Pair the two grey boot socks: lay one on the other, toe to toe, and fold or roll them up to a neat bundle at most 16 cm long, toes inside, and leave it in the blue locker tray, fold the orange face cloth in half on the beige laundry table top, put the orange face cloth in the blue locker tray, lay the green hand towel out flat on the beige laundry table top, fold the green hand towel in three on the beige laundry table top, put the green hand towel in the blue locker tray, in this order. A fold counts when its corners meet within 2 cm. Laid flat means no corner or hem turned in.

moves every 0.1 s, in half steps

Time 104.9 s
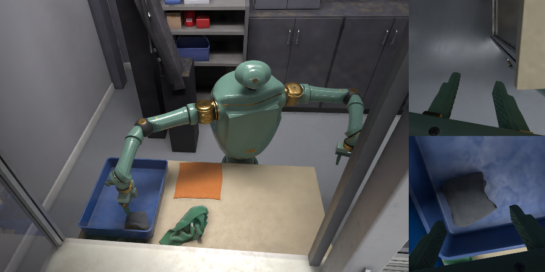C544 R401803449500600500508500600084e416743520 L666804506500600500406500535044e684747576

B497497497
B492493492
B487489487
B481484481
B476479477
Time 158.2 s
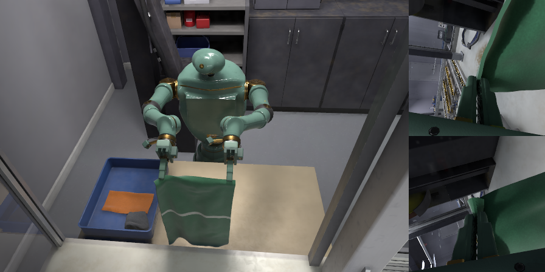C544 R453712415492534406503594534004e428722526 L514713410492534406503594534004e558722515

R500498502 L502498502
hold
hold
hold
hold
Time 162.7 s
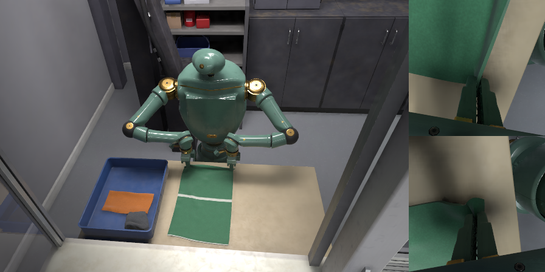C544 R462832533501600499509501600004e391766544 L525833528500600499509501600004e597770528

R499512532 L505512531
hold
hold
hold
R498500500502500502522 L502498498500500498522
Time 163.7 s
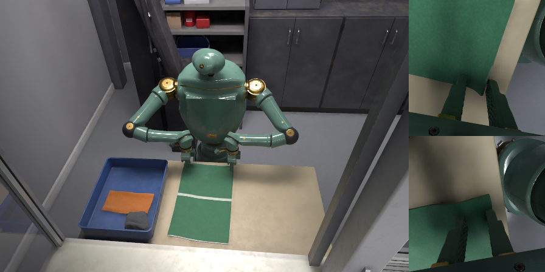C544 R462832536500600500509500600026e391767544 L525833531500600500509500600026e597771529

R501474514500500500518 L501476514500500500518
R501462516e498482496 L503462516
R501456514 L503456516
R501470508 L501470510
hold
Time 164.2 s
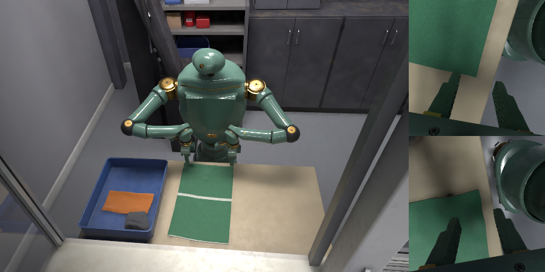C544 R462824539500600500509500600044e390762543 L526825534500600500509500600044e597765527

hold
hold
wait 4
L498498500
hold
L498500500
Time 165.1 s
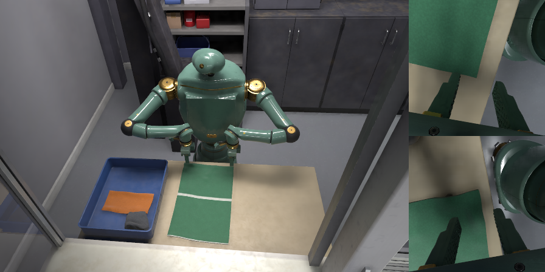C544 R462824539500600500509500600044e390762543 L525825534500600500509500600044e597765526

hold
hold
R496522500 L494522495
R494544497500502500500 L489544491500502500500
R494546497 L489546493
R496538500 L492538495
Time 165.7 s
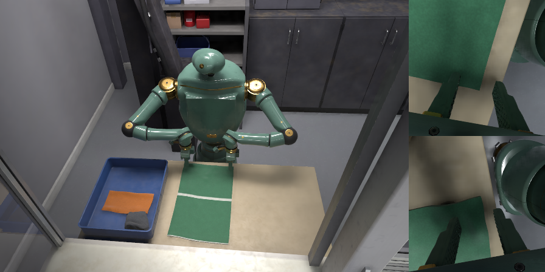C544 R461831539500600500510500600044e390767545 L524833532501600500510500600044e595770527

R498528500 L496528498
R500518500500500500491 L498518500500500502491
R500510498 L500510498
R499508494500500500490 L500510496502500500491
R499508492 L501510492
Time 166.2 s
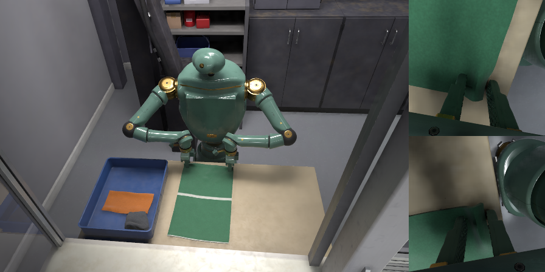C544 R461835538500600499510501600026e390769546 L523836531500600499510501600027e595773528

R499506492502502500490 L501508494502500498490
R499506490 L499508490
R499506492502500500492 L499508492502500500492
R499506490 L499510492
R499506492 L501508494502500500495
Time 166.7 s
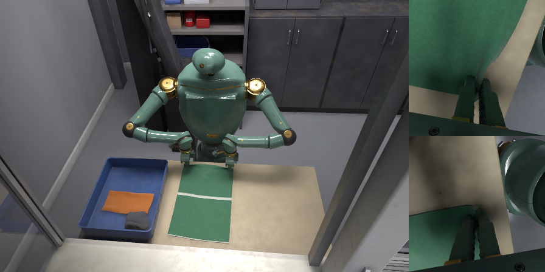C544 R461835536500600499510501599008e390769546 L523836529500600499510501600008e594772528

R499506490 L501508490
R499506488 L499508488
R499506492
hold
hold
hold
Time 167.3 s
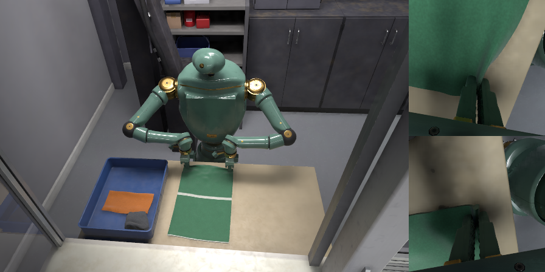C544 R461835534500600500510500599008e390768546 L522836528500600500510500600005e594772527

R496484478 L500484478
R494460455 L498462456
R493444443500500500495 L495446443
R493438441 L493438439
R492434435 L492432433
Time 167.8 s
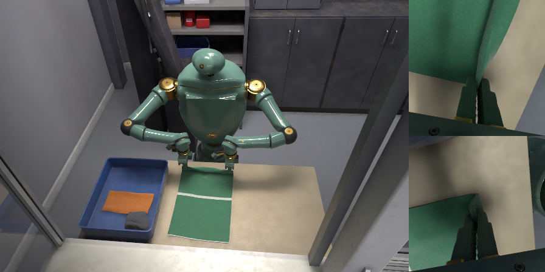C544 R459824523500600500510500599005e390760542 L521826516500600500510500600005e593764524

R490436429 L492432429e486462481
R490440427 L492438427
R491446425 L493444423
R491470421 L493468417
R491496417 L491496415
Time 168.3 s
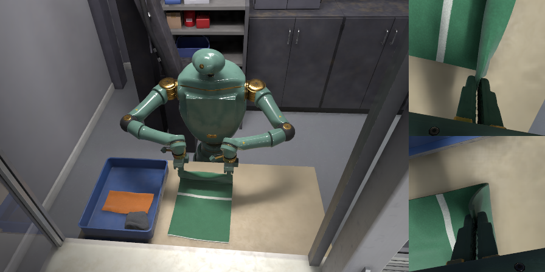C544 R456810502500600500510500599005e393751538 L519811495500600501510499600005e587755519

R491522417 L492522413
R491540423 L491540419
R492552433 L494550431
R493556443 L495554441
R494556455 L496556451
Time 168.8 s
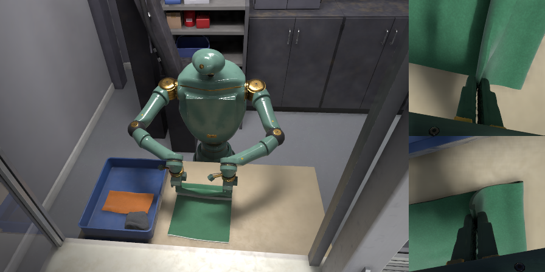C544 R454820482500600501510499599004e403758533 L517821474500600501510499599005e575762516

R495552463 L495552461
R497552470 L497552468
R498548474498500500500 L498548474
R497530486 L499530484
R498510496
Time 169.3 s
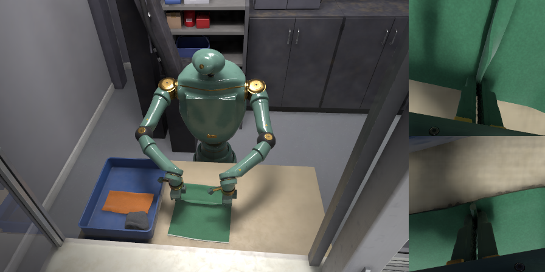C544 R452832474500600500510500599004e410765532 L516833465500600500510500600005e566768517

hold
hold
hold
hold
R500500502
hold
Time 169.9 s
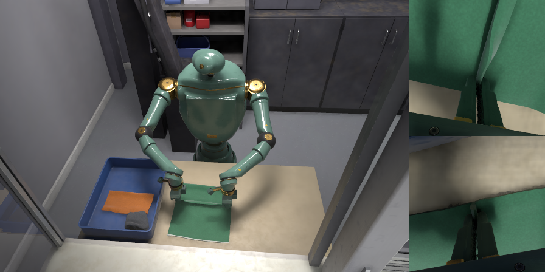C544 R452832474500600500510500599004e410766532 L516833465500600500510500600005e566768517

hold
R500500500500500500522 L500500500500500500522
hold
R500500502
hold
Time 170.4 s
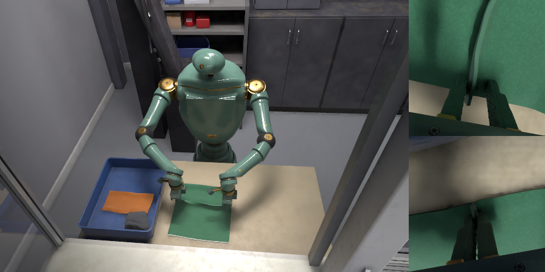C544 R452832474500600500510500599004e410766532 L516834465500600500510500600027e566768517

hold
hold
hold
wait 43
R500496500 L500496500
R499484492 L499482494
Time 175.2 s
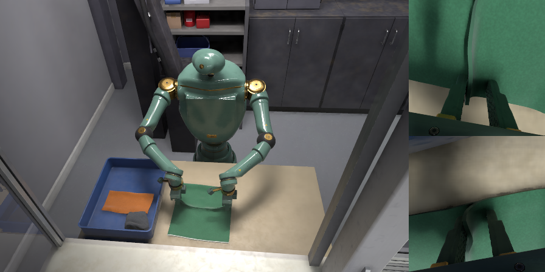C544 R452832474500600500510500599026e410766532 L516833465500600500510500600027e566768517

R497466486500500500518 L499466486500500500518
R495448486 L501448486
R495440488 L503440488
R497458494 L505458494
hold
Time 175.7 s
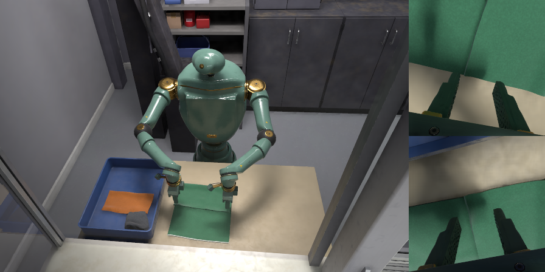C544 R451820470500600500510500599044e410759530 L516822462500600500510500600045e565762515

hold
hold
R500498502
L500498502
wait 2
R500474500
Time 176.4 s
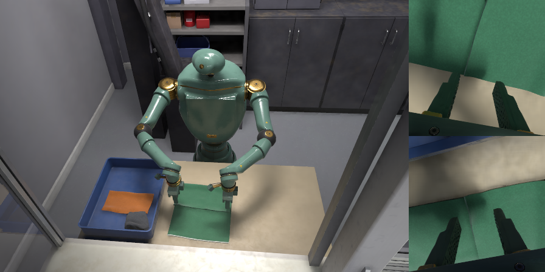C544 R451820470500600500510500599044e410759530 L516822462500600500510500600045e565762515

R500448500
R500438502
R500444502
R500466500
hold
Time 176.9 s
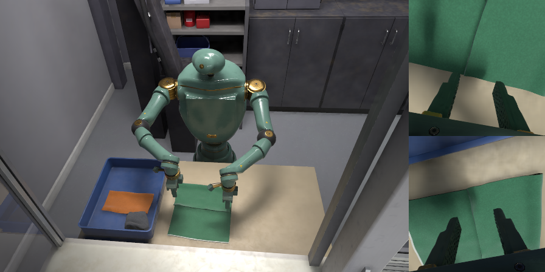C544 R451807470500600500510500599044e409752529 L516822462500600500510500600045e565762515

hold
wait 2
B501500500
B503499500
B506498500
B509497500
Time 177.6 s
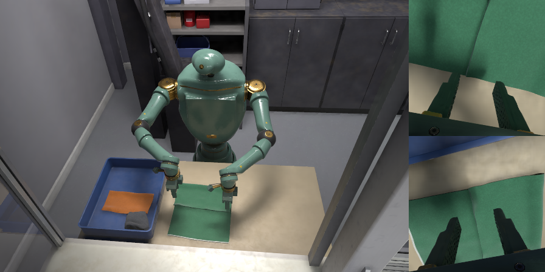C544 R451807469500600500510500599044e408752528 L516822461500600500510500600045e565762514

B511496500
B512495501
R500498502 B515494501
B517494500
B518494500
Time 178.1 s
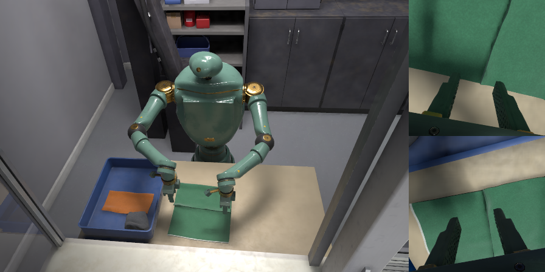C544 R447807462500600500510500599044e405752521 L513822453500600500510500600045e561762506

B519493500
B520493501
B520492501
B521492500
B521493500
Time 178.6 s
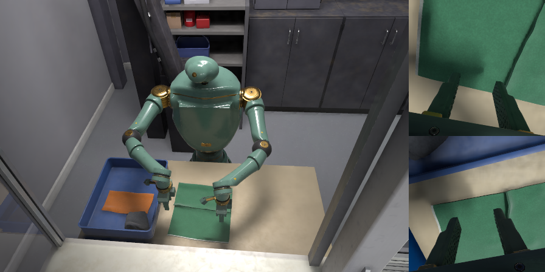C544 R443808451500600500510500599044e400752510 L508822443500600500510500600045e557762496

B521493500
B520492501
B518493501
B517494500
B516494500
